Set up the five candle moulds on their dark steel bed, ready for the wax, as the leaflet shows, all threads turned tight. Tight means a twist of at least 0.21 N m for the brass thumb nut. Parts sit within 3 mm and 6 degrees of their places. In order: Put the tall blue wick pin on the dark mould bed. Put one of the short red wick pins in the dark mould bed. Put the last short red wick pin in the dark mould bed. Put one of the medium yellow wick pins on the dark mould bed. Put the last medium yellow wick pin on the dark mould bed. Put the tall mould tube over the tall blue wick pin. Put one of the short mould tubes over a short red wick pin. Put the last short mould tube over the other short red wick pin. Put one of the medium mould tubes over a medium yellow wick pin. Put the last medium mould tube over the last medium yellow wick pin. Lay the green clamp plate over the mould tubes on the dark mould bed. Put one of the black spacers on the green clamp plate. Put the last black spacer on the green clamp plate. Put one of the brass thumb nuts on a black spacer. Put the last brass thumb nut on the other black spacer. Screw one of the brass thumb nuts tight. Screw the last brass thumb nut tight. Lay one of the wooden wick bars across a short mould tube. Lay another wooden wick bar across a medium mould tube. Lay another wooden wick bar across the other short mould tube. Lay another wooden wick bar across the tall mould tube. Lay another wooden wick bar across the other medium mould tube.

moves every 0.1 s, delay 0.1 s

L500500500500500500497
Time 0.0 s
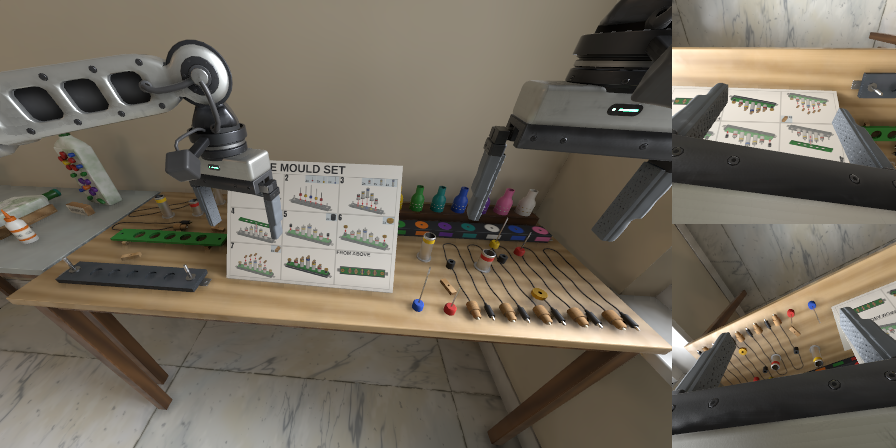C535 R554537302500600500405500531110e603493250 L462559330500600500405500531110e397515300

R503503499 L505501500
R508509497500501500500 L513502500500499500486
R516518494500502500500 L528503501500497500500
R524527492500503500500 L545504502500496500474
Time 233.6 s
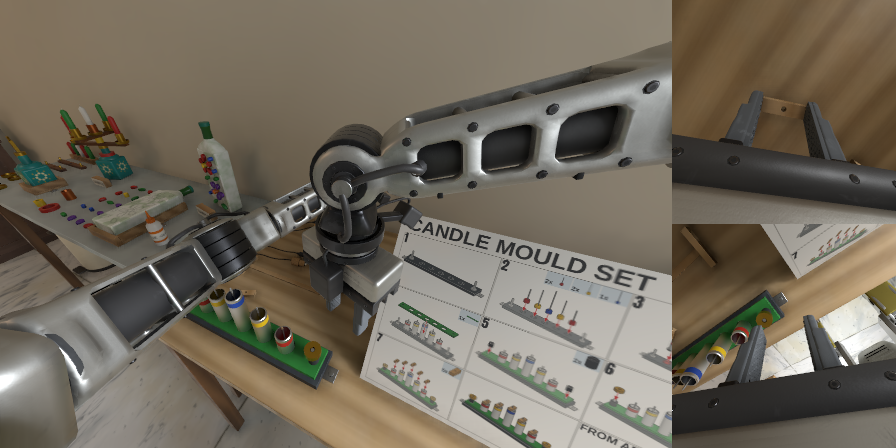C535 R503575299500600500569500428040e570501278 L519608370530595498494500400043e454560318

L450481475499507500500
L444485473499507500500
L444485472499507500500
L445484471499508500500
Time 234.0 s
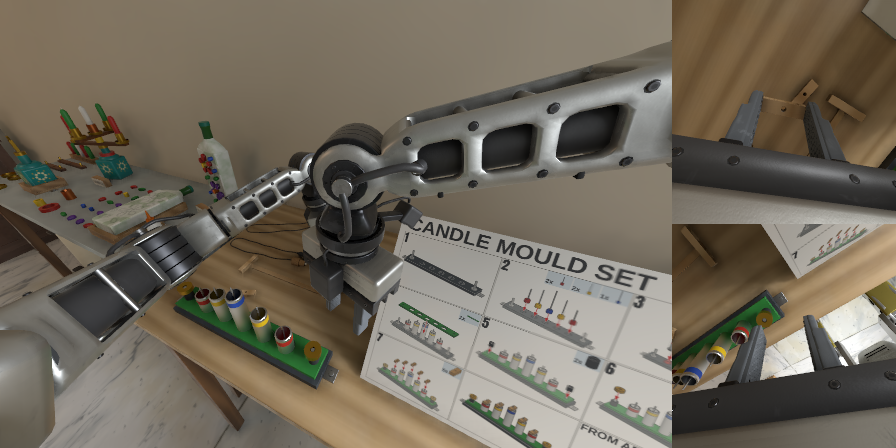C535 R503574299500600500569500428040e570501278 L503598362530595497487501401043e431562315

L444484472499508501500
L444485472499507501500
L444485472499507500500
L444485472499508500500
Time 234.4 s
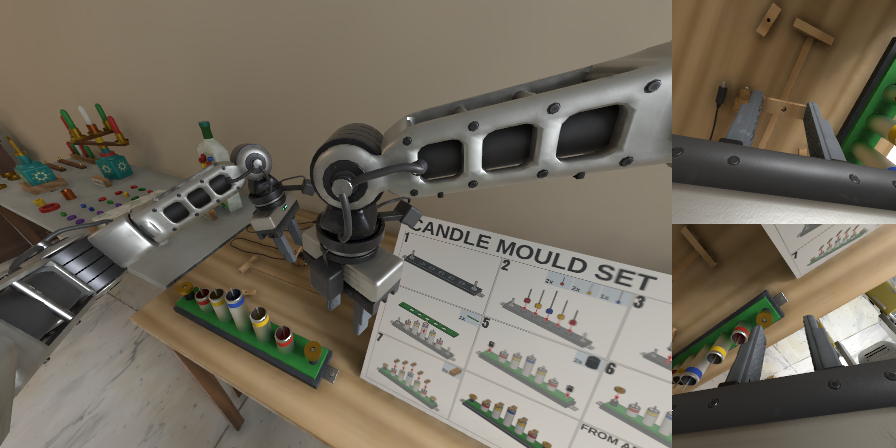C535 R503574299500600500569500428040e570501278 L475590349529596493475501403043e408560306

L444485472499508500500
L444484472499507500500
L445485473499507500500
L450493475499507500500
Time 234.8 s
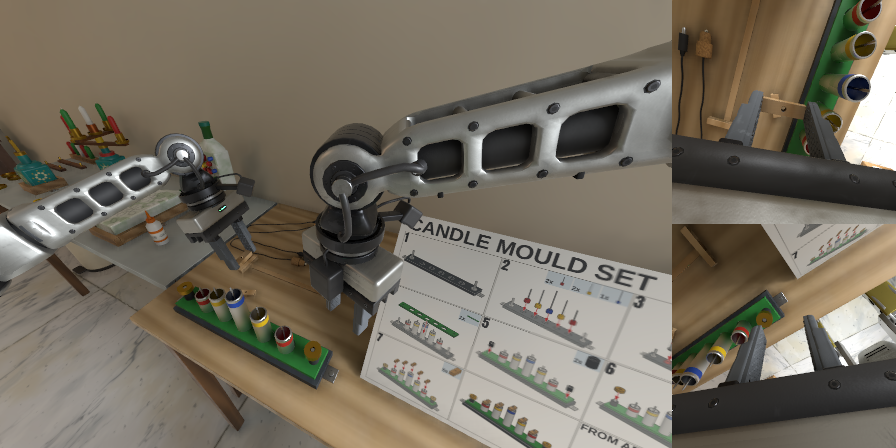C535 R503574299500600500569500428040e570501278 L450583337528595490465500406043e388549290

L459502480500506500500
L476511489
L492515496
L499511500
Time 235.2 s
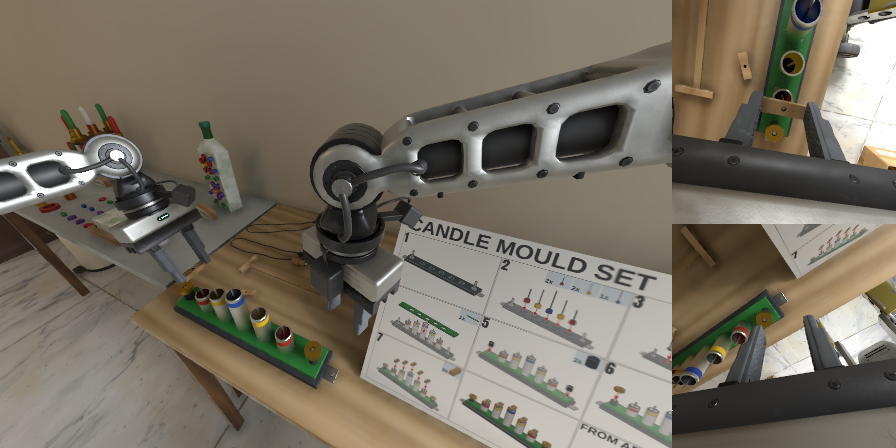C535 R503574299500600500569500428040e570501278 L433584328527595488457501410043e378533275

hold
hold
L500500500
L500501500
L500507500
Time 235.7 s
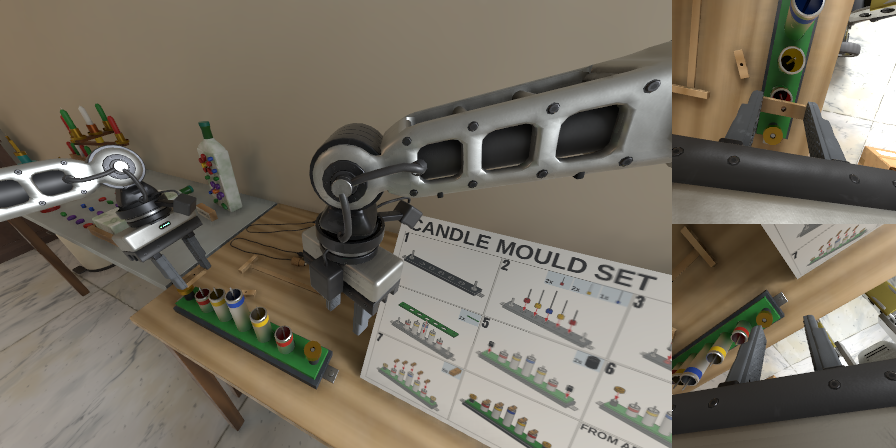C535 R503574299500600500569500428040e570501278 L433586328527595488457500410043e378533275

L500513500
L500514500
L499513500
L499512499
